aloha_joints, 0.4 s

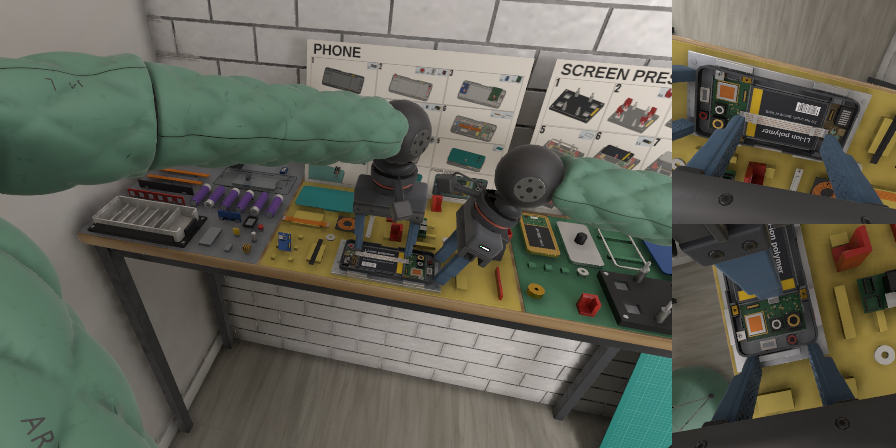R joints 94 8 -87 91 97 -71 -9, 712 289 19, -1 39 -92, 100 3 0, 46. L joints -38 126 35 110 113 -73 40, 712 394 45, 0 0 -100, -3 100 0, 75. Torso joints 444. Camera 190 362 488, 77 17 -62, 24 -97 3
[-0.667, 2.198, 0.619, 1.916, 1.979, -1.276, 0.704, 0.68, 1.643, 0.139, -1.515, 1.588, 1.695, -1.240, -0.153, 0.42, 0.444]

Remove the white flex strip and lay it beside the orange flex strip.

[-0.680, 2.197, 0.613, 1.919, 1.970, -1.259, 0.706, 0.68, 1.629, 0.127, -1.510, 1.586, 1.682, -1.203, -0.145, 0.42, 0.443]
